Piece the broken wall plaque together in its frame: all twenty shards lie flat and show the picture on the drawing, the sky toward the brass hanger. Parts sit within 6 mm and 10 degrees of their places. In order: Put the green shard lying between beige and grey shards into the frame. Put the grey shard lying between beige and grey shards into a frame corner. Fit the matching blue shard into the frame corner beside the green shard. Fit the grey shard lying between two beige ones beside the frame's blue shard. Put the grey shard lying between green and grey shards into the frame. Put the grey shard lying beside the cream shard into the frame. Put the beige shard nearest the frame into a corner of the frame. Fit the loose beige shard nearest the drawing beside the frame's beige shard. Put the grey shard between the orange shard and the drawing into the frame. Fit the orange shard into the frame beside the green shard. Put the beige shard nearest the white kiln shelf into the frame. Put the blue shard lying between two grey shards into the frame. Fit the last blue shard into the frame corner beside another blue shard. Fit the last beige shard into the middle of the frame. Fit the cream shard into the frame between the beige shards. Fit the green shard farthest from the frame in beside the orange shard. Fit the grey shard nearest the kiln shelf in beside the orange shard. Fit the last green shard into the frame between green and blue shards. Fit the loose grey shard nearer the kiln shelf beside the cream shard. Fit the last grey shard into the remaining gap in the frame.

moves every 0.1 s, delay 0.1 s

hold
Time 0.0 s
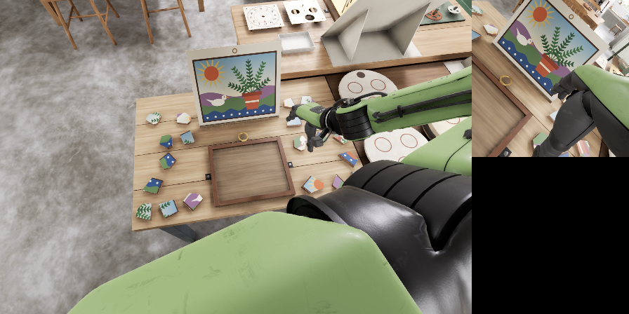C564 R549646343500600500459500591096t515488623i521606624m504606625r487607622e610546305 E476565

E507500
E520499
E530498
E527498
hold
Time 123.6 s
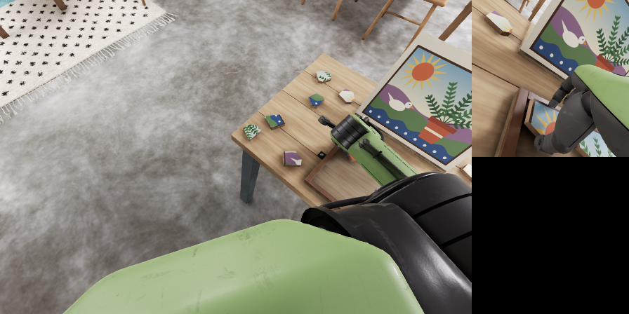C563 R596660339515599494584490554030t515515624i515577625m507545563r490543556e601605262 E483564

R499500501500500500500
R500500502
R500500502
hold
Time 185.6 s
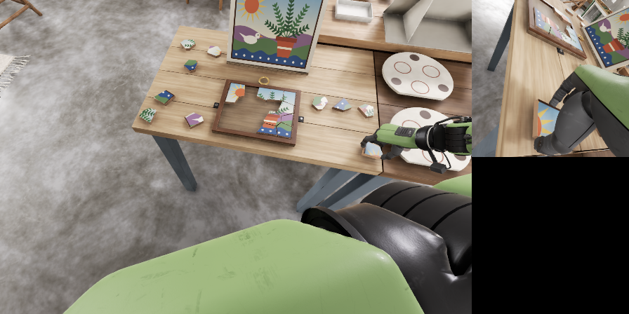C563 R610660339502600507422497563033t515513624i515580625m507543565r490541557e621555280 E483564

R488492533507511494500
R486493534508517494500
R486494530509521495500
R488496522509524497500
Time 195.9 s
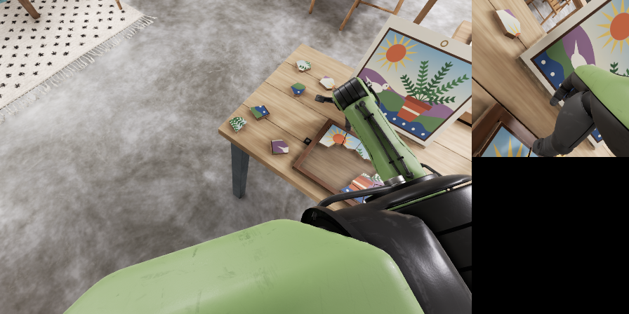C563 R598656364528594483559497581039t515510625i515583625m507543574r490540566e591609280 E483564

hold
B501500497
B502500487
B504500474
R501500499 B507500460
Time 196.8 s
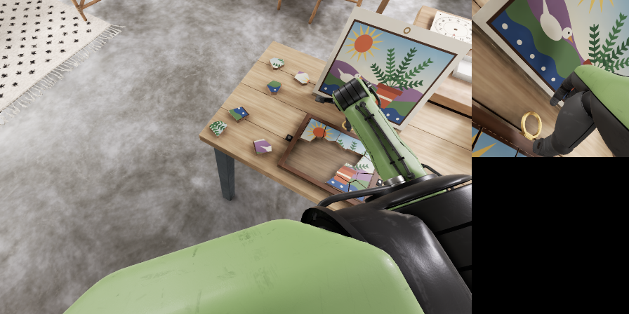C563 R599656363529594483559497581039t515510625i515583625m507543574r490540566e592609280 E483564

R501500500 B513499423
B513499422
B513499424
B512499430
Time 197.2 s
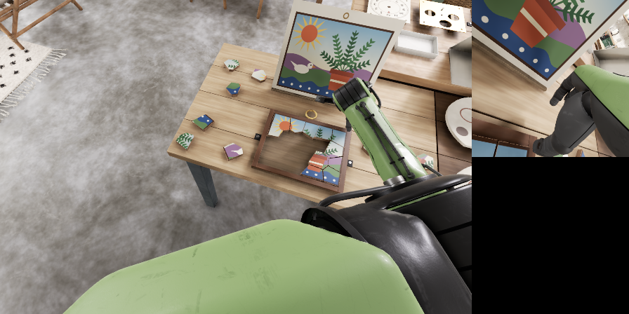C563 R599656363529594483559497581039t515510625i515583625m507543574r490540566e592609280 E483564

B511499437
B509499446
B507500458
R499499500 B505500471
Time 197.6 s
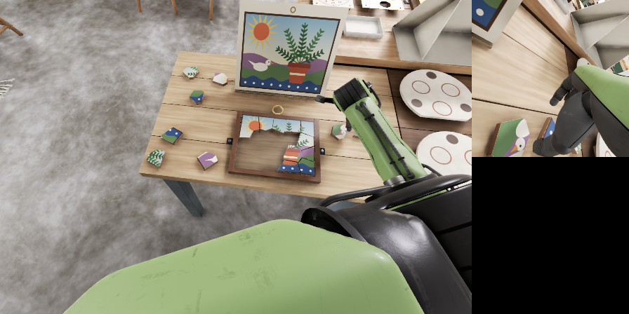C563 R599656363529594483559497581039t515510625i515583625m507543574r490540566e592609280 E483564

B503500485
R498499500
hold
hold
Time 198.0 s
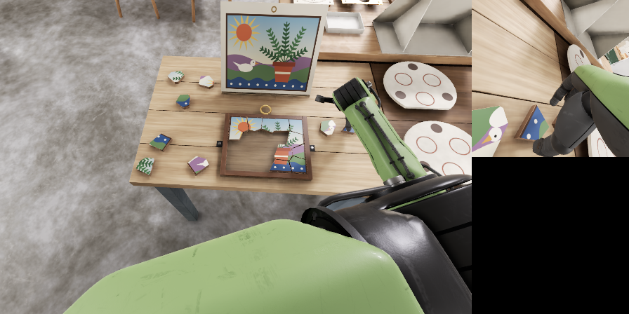C563 R598656363528594483559497581039t515510625i515583625m507543574r490540566e591609280 E483564

R500500500
hold
hold
R500501500
R502505499
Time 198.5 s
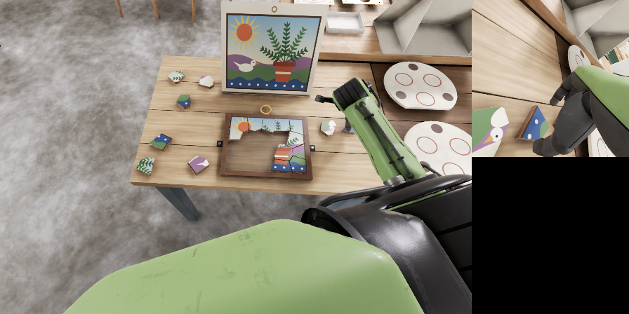C563 R598656363528594483559497581039t515510625i515583625m507543574r490540566e591609280 E483564

R505511497500500500500
R506515497500500501500
R505516497t500503500i500496500
R503513498500500501500t500504500i500495500
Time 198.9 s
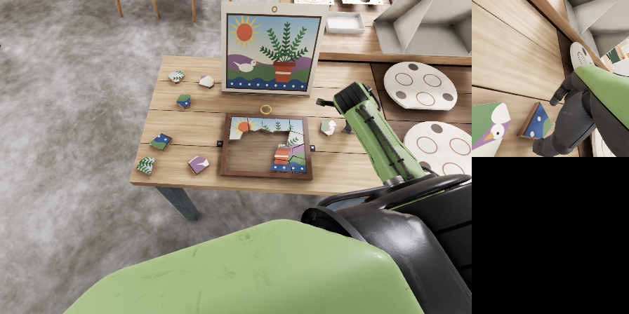C563 R600660363528594483559497581039t515510625i515583625m507543574r490540566e591610279 E483564

R501510499500500501500i500495500
R500505500t500504500i500495500
R500502500t500504500i500499500
hold
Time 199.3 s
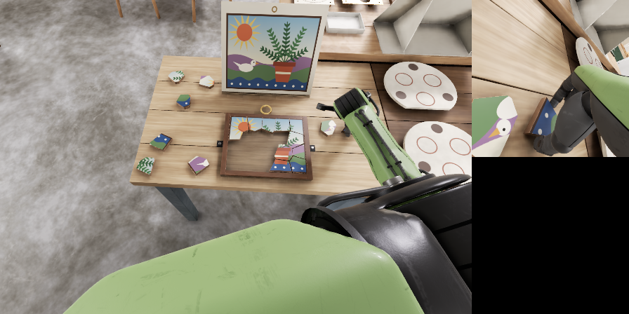C563 R601664362526595482559498581032t515514625i515578625m507543574r490540566e591610278 E483564

Rt500501500i500497500
Rt501505499i501492499m500500499r500500499
Rt501509498i502488498m500500497r500500497
Rt501511498i502489498
Rt501513498i501489498m500500497r500500497
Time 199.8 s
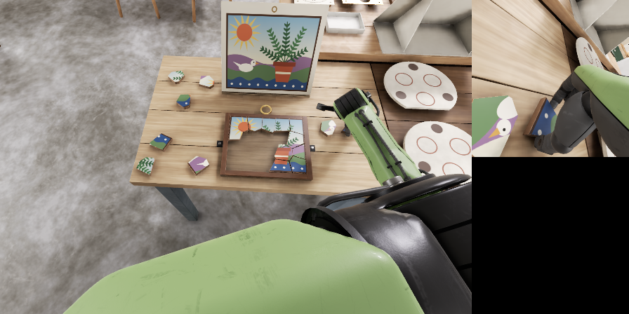C563 R601664362526595483559498581029t515515624i515575625m507544572r490540564e591610278 E483564

R500499500m500500497r500500497
R500493500500500499500m500500497
R499487500500499498500m500500497r500500497
R496488498502494498500
R492492495503487497500m500500497r500501497
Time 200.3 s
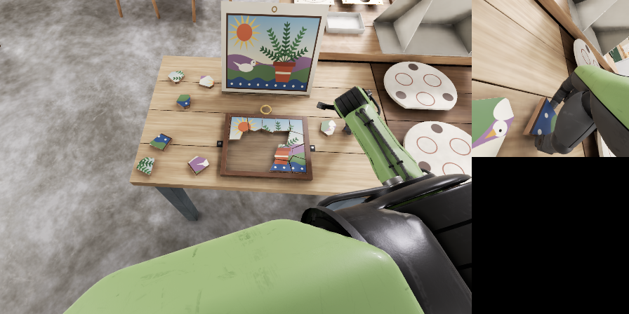C563 R601661362528594483558497582028t515516624i515575625m507544568r490540559e593609277 E483564

R488493491504479496500
R482492488505473496500m500500497r500501498
R475492483504468496500
R470492478503465497500
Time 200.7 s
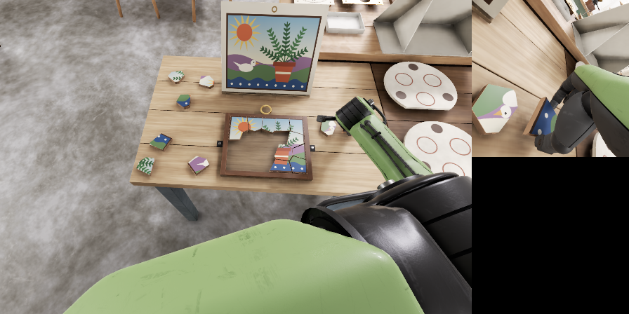C563 R597658360535593497534490594028t515516624i515575625m507544565r490541557e599605269 E483564

R467494474501464497500m500501499r500501499
R465495470499464498500
R464497466497463498500
R464498463495463499500
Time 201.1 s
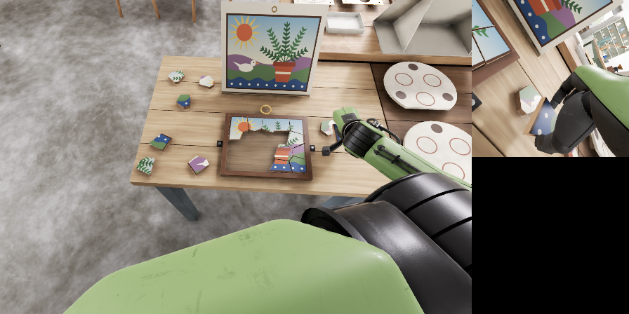C563 R584655351536591518483488598028t515516624i515575625m507544563r490542556e612592260 E483564

R465499461493464500500
R468500460492466500500
R474502464492471500500
R479502469492476500500
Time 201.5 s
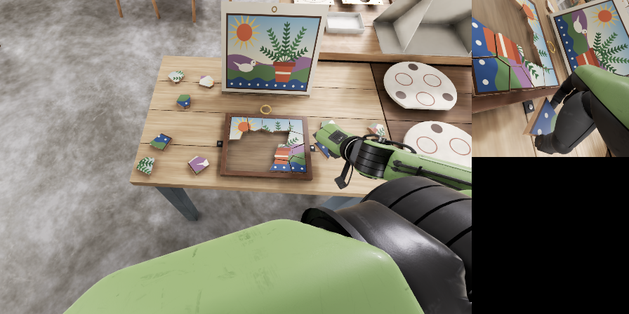C563 R568654335526593527436496577029t515516624i515575625m507545563r490543556e620573263 E483564

R486501477494482500500
R492501485496488500500
R496501493
R499500498499498500500
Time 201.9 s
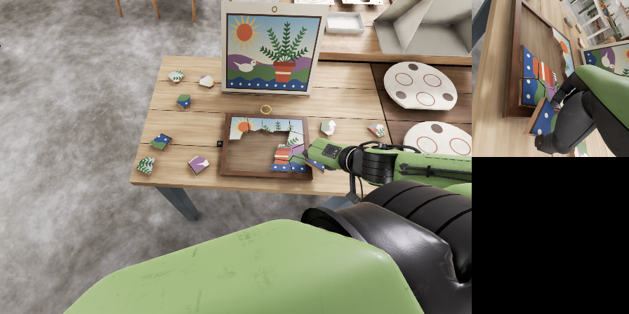C563 R562655325519595526418501557029t515516624i515575625m507545563r490543556e622563269 E483564

hold
hold
hold
hold
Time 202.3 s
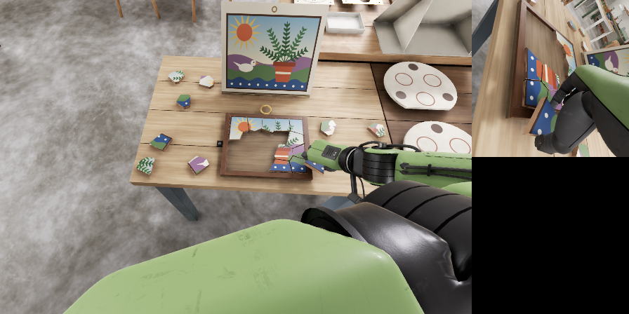C563 R561655324519595525417502555029t515516624i515575625m507545563r490543556e622562270 E483564

B499500503
B498500513
B495500527
R499499500 B492500542
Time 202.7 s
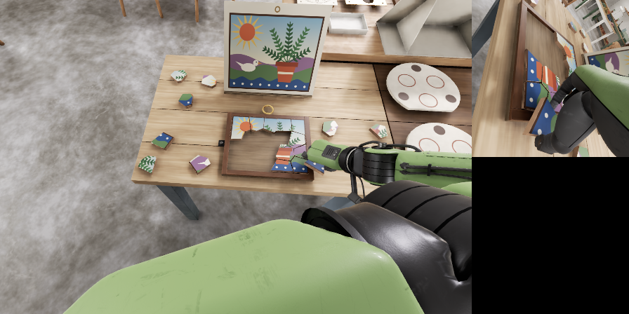C563 R561655324519595525417502556029t515516624i515575625m507545563r490543556e622562270 E483564

B490500554
R499499500 B489499565
B487499572
B486499576
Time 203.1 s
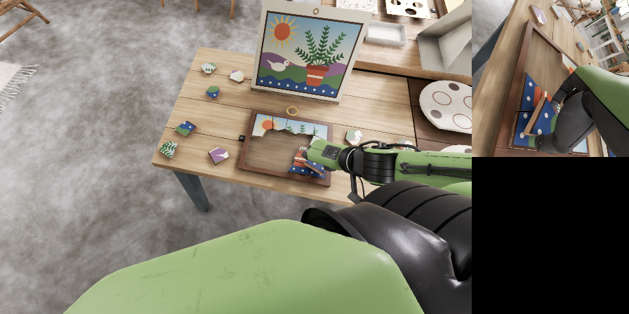C563 R561655324519595525417502556029t515516624i515575625m507545563r490543556e623562268 E483564

B485499577
B486499576
B487499570
B488499563
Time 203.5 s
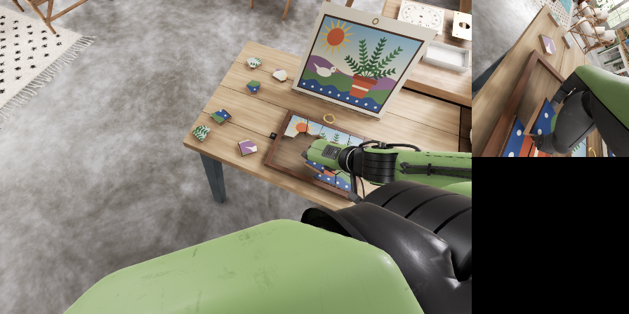C563 R561655324519595525417502556029t515516624i515575625m507545563r490543556e622562271 E483564

B490499554
B493500542
B495500528
B497500513
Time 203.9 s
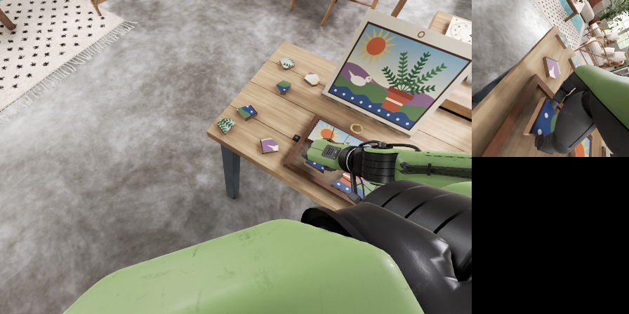C563 R561655324519595525417502556029t515516624i515575625m507545563r490543556e623562270 E483564

hold
hold
R500500500
hold
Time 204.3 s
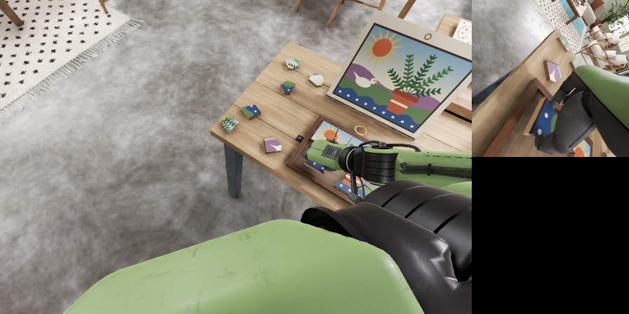C563 R561655324519595525417502556029t515516624i515575625m507545563r490543556e622562271 E483564

hold
R503503497500500499500
R506506495499499499500
R508508494499499498500
